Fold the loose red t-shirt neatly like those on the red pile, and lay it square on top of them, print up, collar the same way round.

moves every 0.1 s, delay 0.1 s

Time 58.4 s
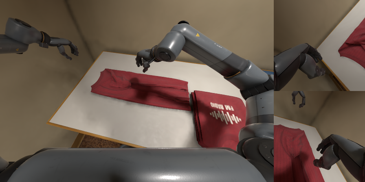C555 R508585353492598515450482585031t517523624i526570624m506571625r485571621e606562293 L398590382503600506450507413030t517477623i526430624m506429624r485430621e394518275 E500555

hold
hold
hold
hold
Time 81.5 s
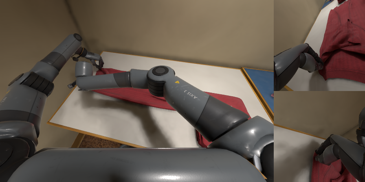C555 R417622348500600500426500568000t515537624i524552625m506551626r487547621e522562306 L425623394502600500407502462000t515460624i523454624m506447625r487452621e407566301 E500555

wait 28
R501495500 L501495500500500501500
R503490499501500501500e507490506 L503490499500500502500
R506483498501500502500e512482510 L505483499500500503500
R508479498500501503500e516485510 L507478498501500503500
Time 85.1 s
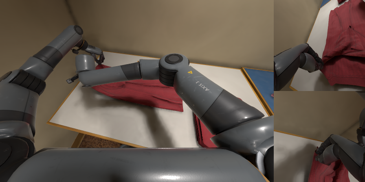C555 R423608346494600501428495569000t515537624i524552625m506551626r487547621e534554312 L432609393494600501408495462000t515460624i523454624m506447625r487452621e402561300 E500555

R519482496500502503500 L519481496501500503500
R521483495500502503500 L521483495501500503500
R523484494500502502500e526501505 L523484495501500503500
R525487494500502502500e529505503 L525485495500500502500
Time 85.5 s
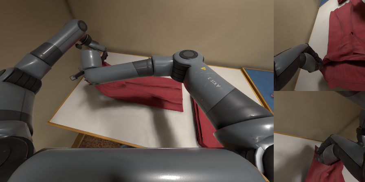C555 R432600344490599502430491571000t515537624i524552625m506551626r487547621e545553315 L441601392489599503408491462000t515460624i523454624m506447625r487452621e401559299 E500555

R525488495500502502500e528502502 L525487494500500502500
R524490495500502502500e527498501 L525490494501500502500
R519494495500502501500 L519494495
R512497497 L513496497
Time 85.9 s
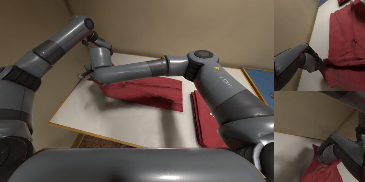C555 R442596342487599503433489573000t515537624i524552625m506551626r487547621e556553316 L451597389487599503408489462000t515460624i523454624m506447625r487452621e402557300 E500555

R505499499 L506499499
R501500499500500500500 L501500500
hold
hold
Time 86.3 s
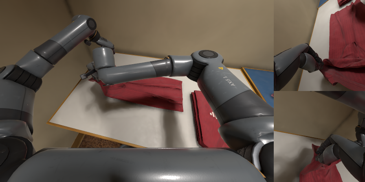C555 R444596341487599503433489573000t515537624i524552625m506551626r487547621e558553315 L452597389487599503408489462000t515460624i523454624m506447625r487452621e402557300 E500555

hold
L500500500500500501500
hold
hold
hold
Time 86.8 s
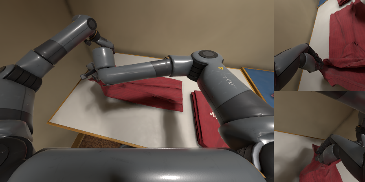C555 R443596341487599503433489573000t515537624i524552625m506551626r487547621e558553315 L452597389486599503408488462000t515460624i523454624m506447625r487452621e402557300 E500555

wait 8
R504498499500500501500 L505498499
R509496497 L510496499500500501500
R515494495500501502500 L516493498501500503500
R520493494500502503500 L522492497501499504500
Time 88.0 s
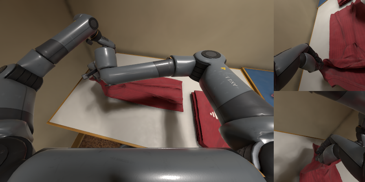C555 R447595340485599503434487574000t515537624i524552625m506551626r487547621e562554315 L456595389484599503409487462000t515460624i523454624m506447625r487452621e404557301 E500555

R524492493500502504500 L527492496501499504500
R525492492500501504500 L528491496501499504500
R526493491500502503500 L528492496501499505500
R526494491500502503500e528499492 L529493496501500505500
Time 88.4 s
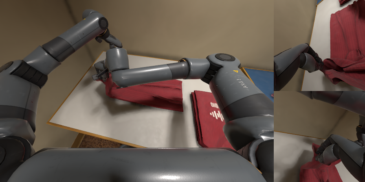C555 R456592337480598504436484575000t515537624i524552625m506551626r487547621e571555313 L466592387479598504410482460000t515460624i523454624m506447625r487452621e407555304 E500555

R526495492500502503500 L529495496501500504500
R526495492500502504500 L529495496502499504500e514494508
R526496492500502504500 L529496495502499504500e514492508
R526497492500503503500 L528495495501499504500e516493508
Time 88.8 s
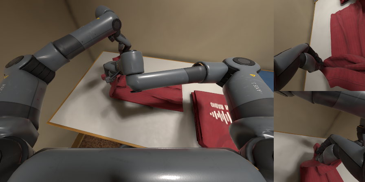C555 R469589333474596506440479577000t515537624i524552625m506551626r487547621e587556307 L480590385472596506412476459000t515460624i523454624m506447625r487452621e415552309 E500555

R524497493500503503500 L527497495501500504500
R522497494500502503500 L525498495501500503500m500513494
R517499495499502502500 L518498497501499502500
R511500497 L512499498501499502500
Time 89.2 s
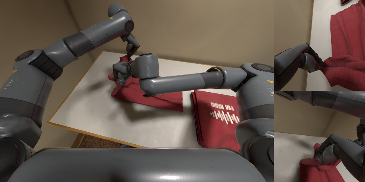C555 R478588330470595506444477580000t515537624i524552625m506551626r487547621e597557301 L490588384467594507413473458000t515460624i523454624m506447625r487452621e421551312 E500555

R505500499 L505500499
R501500499500500500500 L501500499
hold
hold
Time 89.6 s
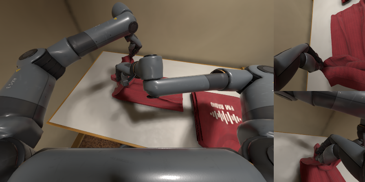C555 R479588330470595506444477580000t515537624i524552625m506551626r487547621e599557300 L492588383466594507414472458000t515460624i523454624m506447625r487452621e423550312 E500555

R500500500
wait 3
L499500500
R499500500 B500500499
R498500500 L498500500 B500500497
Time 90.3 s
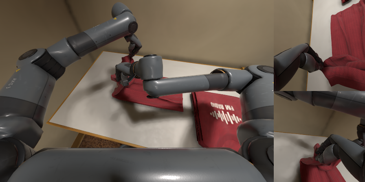C555 R479588330470595506444477580000t515537624i524552625m506551626r487547621e598557300 L491588383466594508414472458000t515460624i523454624m506447625r487452621e423550312 E500555

L497500500 B500500494
R498499499500499500500 L497499500 B500500492
R497499499 L497499500500499500500 B500500490
R496500499500499500500 L494500499 B500500489
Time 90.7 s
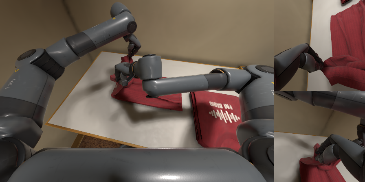C555 R478588330470595506444477579000t515537624i524552625m506551626r487547621e598557301 L490588383466594507414472458000t515460624i523454624m506447625r487452621e422550311 E500555

R494500499500498500500 L491500499500498500500 B500500488
R492500499 L488500500500498500500 B499500487
R491500498500498500500 L486499500500498500500 B499500486
R490499497500497500500 L485499498500497500500 B500500484
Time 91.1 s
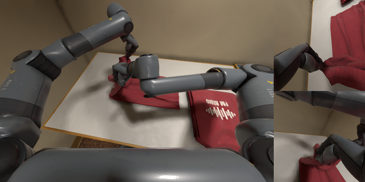C555 R475588330470595505442477578000t515537624i524552625m506551626r487547621e595558303 L485588383466594506415472455000t515460624i523454624m506447625r487452621e418551310 E500555

R490499497500497500500e493497505 L484499498500497500500 B500500483
R489500498500497500500e493498505 L483501499500497500500 B500500481
R488500497500497501500e492500505 L482500499500497500500 B499500480
R487500496500497500500 L481499498500497500500 B499500479
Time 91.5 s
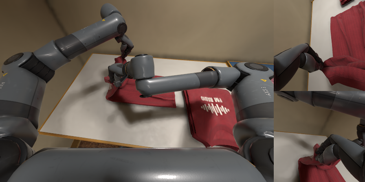C555 R470588328469595504438477575000t515537624i524552625m506551626r487547621e591558305 L478589382466594505417472451000t515460624i523454624m506447625r487452621e413551308 E500555

R486500496500496500500 L479499497500496500500 B500500479
R485500496500496500500 L477500496500496500500 B500500478
R484500496500496500500 L476501497499496500500 B500500477
R484499495501496500500 L476500496499495500500 B499500477
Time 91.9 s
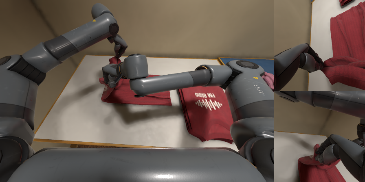C555 R464588327469595502434477571000t515537624i524552625m506551626r487547621e586558308 L468589381466594502420472446000t515460624i523454624m506447625r487452621e406552304 E500555

R484499494501495501500 L476498495500495500500 B499500476
R484500493500495501500 L475499494500495500500 B499500476
R484500493500496500500 L475500494500496501500 B500500476
R484500494500496500500 L474501494500496501500e484495487 B500500476
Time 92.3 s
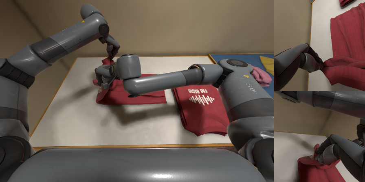C555 R456588324469595500429476566000t515537624i524552625m506551626r487547621e580558311 L457588379465594500425472441000t515460624i523454624m506447625r487452621e399551299 E500555

R483500494500495500500 L474500494500495500500 B500500476
R483499492500495500500 L475499493500495500500 B499500476
R484499492500495500500 L475499491500495500500 B499500476
R484499491500495500500 L475500491500495500500 B500500477
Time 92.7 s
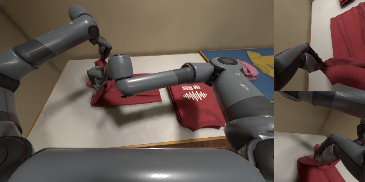C555 R449588321469595498424477561000t515537624i524552625m506551626r487547621e573558312 L446588375465594497429472435000t515460624i523454624m506447625r487452621e392550292 E500555

R485500492500496500500e486495504 L475500491500496500500 B500500478
R485500493500496500500 L475500492500496500500 B500500478
R485500492500495501500 L477500491500495500500 B499500479
R486500491500496501500 L479499491500495500500 B499500480
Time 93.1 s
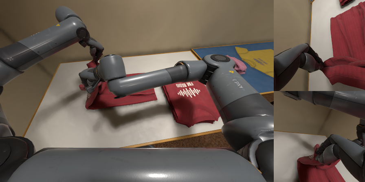C555 R442588317469595496420477555000t515537624i524552625m506551626r487547621e568557314 L435588371466594495434472430000t515460624i523454624m506447625r487452621e386548285 E500555

R487500491500496500500 L479500490499496500500 B500500481
R487499492500496500500 L479500491499496500500 B500500482
R488499493500496500500 L481500492500497500500 B500500484
R489500493500497500500 L482500491500497500500 B500500485
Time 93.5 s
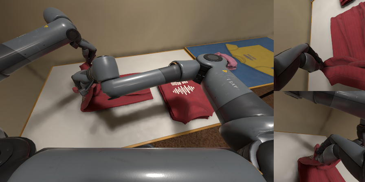C555 R436588314470595494417477550000t515537624i524552625m506551626r487547621e562556315 L426588367466594493438472427000t515460624i523454624m506447625r487452621e382546278 E500555

R490500492500497500500 L483499491500497500500 B500500486
R491500492500497500500 L485499492500497500500 B499500487
R492499494500497500500 L487500493500497500500 B499500489
R492499494500497500500 L488500493500497500500e496492490 B500500491
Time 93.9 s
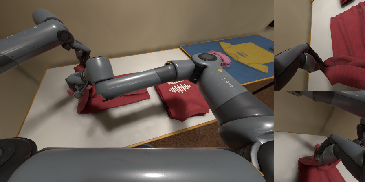C555 R433588311470595492415477547000t515537624i524552625m506551626r487547621e558556315 L420588364466594492441472424000t515460624i523454624m506447625r487452621e380544273 E500555

R493499495 L489500494500498500500e496491489 B500500493
R494500496500499500500 L490500495500498500500 B500500495
R495500496500498500500 L493500496 B500500496
R497499497 L495499496500499500500
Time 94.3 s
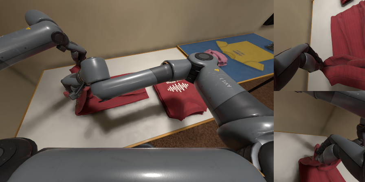C555 R430588309471595492413477545000t515537624i524552625m506551626r487547621e555556315 L415588362467594490444472422000t515460624i523454624m506447625r487452621e378541269 E500555

R498500498 L496499497
R498500498 L497499498500499500500
R498500498500499500500 L497500498
hold
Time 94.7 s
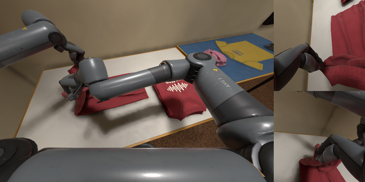C555 R429588308471595491413477544000t515537624i524552625m506551626r487547621e554556315 L414588360467594490445472422000t515460624i523454624m506447625r487452621e377540267 E500555

hold
hold
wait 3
R503500501 L503500501
R508500502 L508500502500500501500
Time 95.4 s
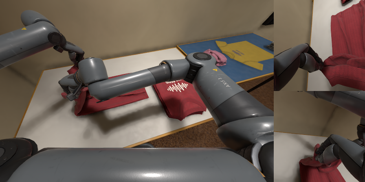C555 R429588308471595491413477543000t515537624i524552625m506551626r487547621e555556315 L414588360467594490445472422000t515460624i523454624m506447625r487452621e378540267 E500555

R513500503499501501500 L513500503
R518500505499501502500 L519500505500500502500
R524501507499501502500 L524500507499500503500
R527502508499501502500 L528501508499499503500
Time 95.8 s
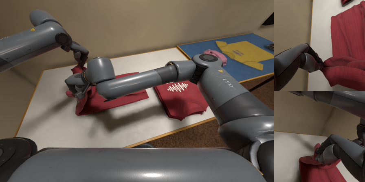C555 R435588310469595491414476544000t515537624i524552625m506551626r487547621e560557315 L420588362465593490445471422000t515460624i523454624m506447625r487452621e379542271 E500555

R530502509499501502500 L532502509499499503500
R533503509499502502500 L533503510500499504500
R534504509498502502500e538502489 L534504510500499504500
R534505510498502502500e535498488 L535504509499499504500
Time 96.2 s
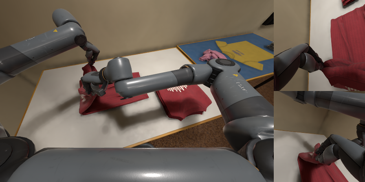C555 R450590314465593490416473547000t515537624i524552625m506551626r487547621e578559311 L435590367459591488448466421000t515460624i523454624m506447625r487452621e386548285 E500555

R533505510498502502500 L535505509499499504500
R533506510498502502500 L535506510499499505500
R534506510498502502500 L535506510500499505500
R534508510498503502500 L535508510500500505500
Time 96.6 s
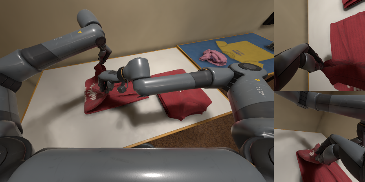C555 R465592318461591488418472550000t515537624i524552625m506551626r487547621e594559303 L450592371453587486452462421000t515460624i523454624m506447625r487452621e398551297 E500555

R534511510498503502500 L535511509499500505500
R533513510497503502500 L535512509499499505500
R533514510497503502500 L534514510499499505500
R533515510498503502500 L534515510500499505500
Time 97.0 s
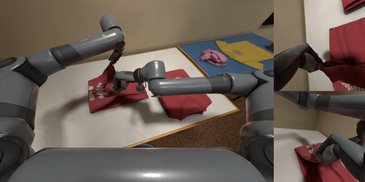C555 R477596322458590487421471555000t515537624i524552625m506551626r487547621e603558296 L463596375447584484456457421000t515460624i523454624m506447625r487452621e408553305 E500555

R532516509498503502500 L533516509500499505500e536502516
R531516509498502501500 L532517508499500505500e536502513
R529517509499502501500 L531518508499500504500e536503511
R528519509499502500500 L530519508499500503500
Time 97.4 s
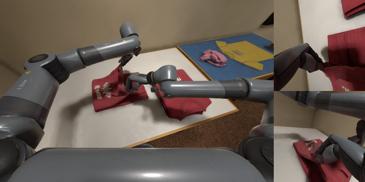C555 R493605327455588487425470559000t515537624i524552625m506551626r487547621e614554285 L479605380441579482461452421000t515460624i523454624m506447625r487452621e428555313 E500555

R527520508499502500500 L528520508500500503500
R526520508 L526521507500500503500
R524520507500501499500e503487496 L524521507500500502500
R520519506500501499500e502487499 L522519506500500502500
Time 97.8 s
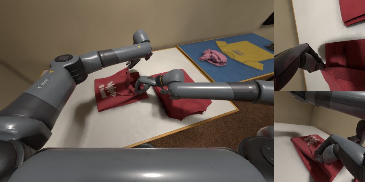C555 R504613330455588487426471560000t515537624i524552625m506551626r487547621e617549280 L490613383437576481463450422000t515460624i523454624m506447625r487452621e444558315 E500555

R517517505499501499500e500488500 L517518504
R514514504 L514515504500501501500
R510510503 L510511503
R506507502 L507507501
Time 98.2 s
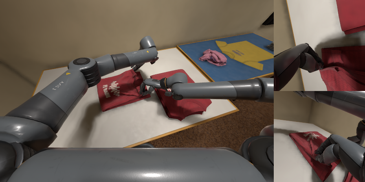C555 R510620332455588486426472561000t515537624i524552625m506551626r487547621e617546281 L496620385436574481464449422000t515460624i523454624m506447625r487452621e453560314 E500555

R503503501
hold
hold
L500500500
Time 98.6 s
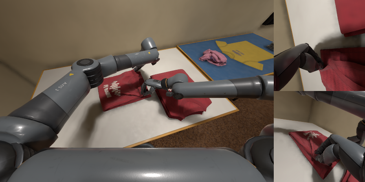C555 R511621332455588486426472561000t515537624i524552625m506551626r487547621e617544282 L497621385436574481464449422000t515460624i523454624m506447625r487452621e456561314 E500555

hold
L501500500
hold
hold
hold
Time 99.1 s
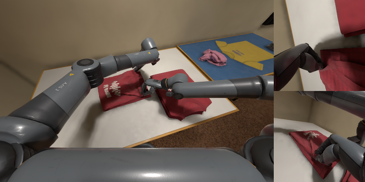C555 R511621332455588486426472561000t515537624i524552625m506551626r487547621e617544282 L498621385436574481464449422000t515460624i523454624m506447625r487452621e456561314 E500555

L501501500
R501501499500500499500 L502502501
R501502499501500498500 L504502502500500499500
R501503499501501497500 L505503502
R501502499 L505503501500500499500
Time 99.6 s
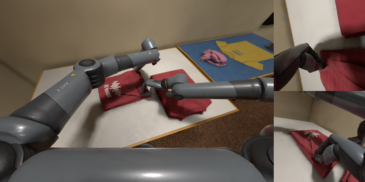C555 R512622332458590487426474562000t515537624i524552625m506551626r487547621e618547280 L499622386437575481463449422000t515460624i523454624m506447625r487452621e458561313 E500555

R501502499501500498500 L505503501500500499500
R501502500501500497500 L504504502500500498500
R500503499501500497500 L504504502
R500502499 L503503502
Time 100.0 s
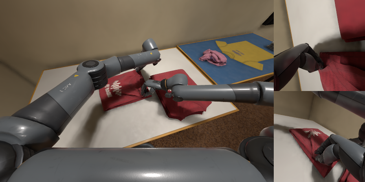C555 R512623332461591489425476561000t515537624i524552625m506551626r487547621e618550279 L501624387438576481462450422000t515460624i523454624m506447625r487452621e461562313 E500555

R500501499500500499500 L503502501
R501501500500500499500
hold
R500500500
L500500500500500499500
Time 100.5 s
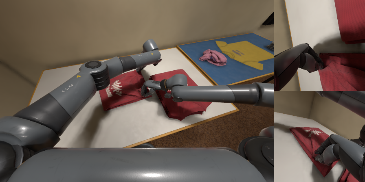C555 R512623332462592489425476561000t515537624i524552625m506551626r487547621e618550279 L502624387438576481462450422000t515460624i523454624m506447625r487452621e462562312 E500555

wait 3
L500499500
hold
hold
L501499500
hold
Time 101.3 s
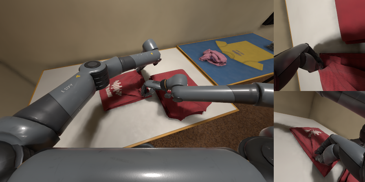C555 R512623332462592489425476561000t515537624i524552625m506551626r487547621e618550279 L502624387439577481462450422000t515460624i523454624m506447625r487452621e462562312 E500555

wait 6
Rt506532485i499483492m500489494r500502500 Lt506467484i499514493m500511495r500498500
Rt503515493i500497497m500501497r499511501 Lt503485493i500500499m500500498r499492500
Rt502493499i501514501m500514500r498520501 Lt502509499i502481502m500486500r498482501
Rt502483500i502518500m500517499r498522500 Lt501518500i502476501m500481500r498479501
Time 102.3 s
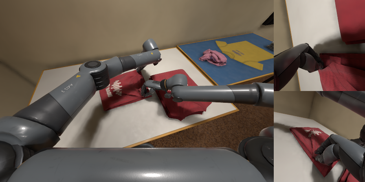C555 R512623332462592489425476561000t515538623i524553624m506553625r487554622e618550279 L502624387439577481462450422000t516459624i524451624m506445625r487447621e462562312 E500555

Rt501479501i502519500m500514499 Lt501523501m500483500r499487500
Rt500487501i501511499m500511499 Lt500514501i501489500r499491499
Rt500496500i500504500m500506500 Lt500505500m500498500
hold
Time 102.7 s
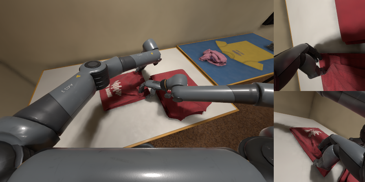C555 R512623332462592489425476561035t517520623i526573624m506571624r485572621e618550279 L502624387439577481462450422035t517479624i526428625m506427624r485429621e462562312 E500555

hold
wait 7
R500499500500500499500
R501498500501500498500 L501499501501500499500
R503497501501500497500 L503497501501500497500
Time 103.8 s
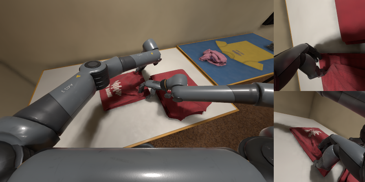C555 R512623332463592489424477561035t517521623i526572625m506572624r485572621e618550278 L502624387439577481462450422035t517479624i526428625m506428625r485427621e462562312 E500555

R504497501501500497500 L504496501502500496500
R504496501501500496500 L504497501502500495500
R504496502501500496500 L504497501502500495500
R504496502501499496500 L504497501501500496500
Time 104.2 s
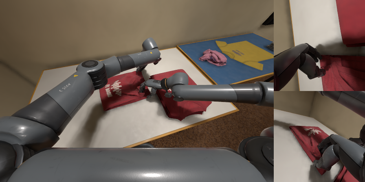C555 R514622332468594491423480561035t517521623i526572625m506572624r485572621e619548278 L504623388444581483459455421035t517479624i526428625m506428625r485427621e458562313 E500555

R504497501501499497500 L504498501501500497500
R503498500501500498500 L503498501501500497500
hold
R500500500
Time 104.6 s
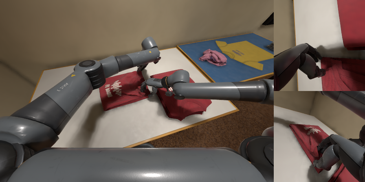C555 R516621333472596492422482560035t517521623i526572625m506572624r485572621e619547278 L506622388448584485457458420035t517479624i526428625m506428625r485427621e457562313 E500555

hold
hold
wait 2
L500501500
hold
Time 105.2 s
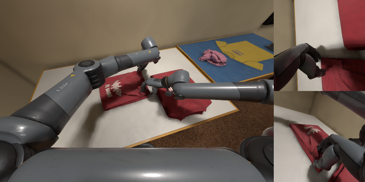C555 R516621333472596492422482560035t517521623i526572625m506572624r485572621e619547278 L506622388448584485457458420035t517479624i526428625m506428625r485427621e457562313 E500555

hold
hold
R502499500501500499500 L499495500501499498500
R505498501501501497500 L499489500501498496500
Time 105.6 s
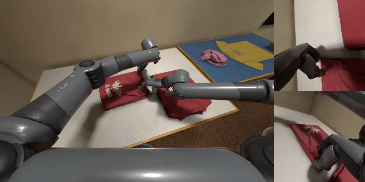C555 R516621333472596492422483560035t517521623i526572625m506572624r485572621e619546277 L506621388449585485456459420035t517479624i526428625m506428625r485427621e456562313 E500555

R508497502502501495500 L498482499502498494500
R510495502503501494500 L498476499503498491500
R513494503503502493500 L496472499504497490500
R515492504503502493500 L493470498504497489500e468493501
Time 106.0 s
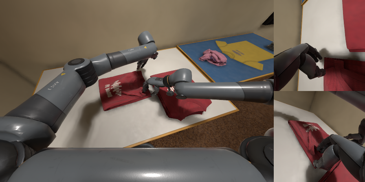C555 R520619334479598495422486561035t517521623i526572625m506572624r485572621e620545276 L505614388458590487455467417035t517479624i526428625m506428625r485427621e449561314 E500555

R516490505503501494500 L485469494504498489500e459495498
R515487506502500494500 L476468490504498489500e452498494
R514484507501500494500 L466470485504498490500e447499489
R513482508501500495500 L460472483504498491500e445499483
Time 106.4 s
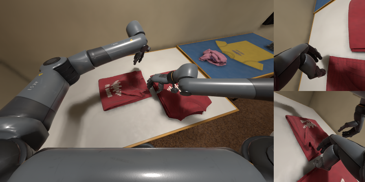C555 R528613337489599499422492562035t517521623i526572625m506572624r485572621e621539272 L496599384476597492453481414035t517479624i526428625m506428625r485427621e425559312 E500555

R513481508501500497500 L459477481503499492500e448500479
R513481509501500497500 L460481481502500493500
R514482510 L462486481502500494500
R514484510 L464489482503500495500
